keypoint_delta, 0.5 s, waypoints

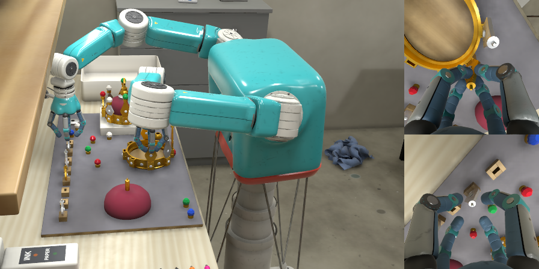R -370 735 1424, 1 100 0, 98 -1 17, 37, tips 0 -25 123, 26 0 123, 0 25 123, -25 0 123. L -111 733 1350, 0 100 -1, 99 0 17, 17, tips 0 14 122, 7 0 123, 0 -16 122, -6 0 123. Base. Camera 819, 2 45 89, 100 -5 0

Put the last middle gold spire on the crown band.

R499528501520501503480501497t500512500i490500500m500491500r509500500 L500499500513501502487501498t500509500i511500500m500492500r489500500 B500500500
